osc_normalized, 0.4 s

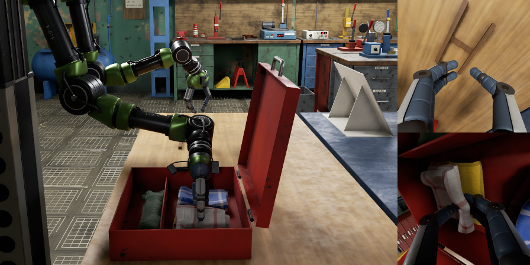R 529 -462 42, 0 -47 -88, -1 88 -47, 0, tips 0 -11 145, 12 6 147, -12 5 147. L 520 286 142, 0 0 -100, 89 46 0, 22, tips 0 20 145, 12 -19 147, -12 -19 146. Base. Camera 527 -1522 545, 0 96 -27, 100 0 0

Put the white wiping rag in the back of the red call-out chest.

[0.000, 0.000, 0.000, 0.000, 0.000, 0.000, 0.62, 0.000, -0.096, 0.023, 0.000, 0.100, 0.019, 0.000, 0.103, 0.016, 0.000, 0.000, 0.000, 0.000, 0.000, 0.000, 0.64, 0.000, 0.000, 0.000, 0.000, 0.000, 0.000, 0.000, 0.000, 0.000, 0.000, 0.000, 0.000]
